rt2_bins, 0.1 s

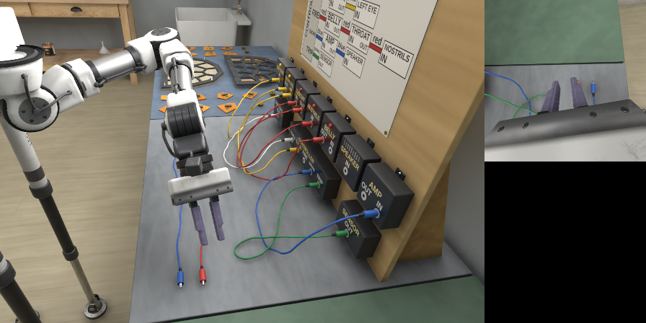R 613 -308 109, 15 -63 -76, -98 -22 -1, 22. Base. Camera 574 -711 574, 18 79 -58, 98 -19 5

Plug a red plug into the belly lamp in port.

0 124 126 119 128 127 116 205 128 128 128
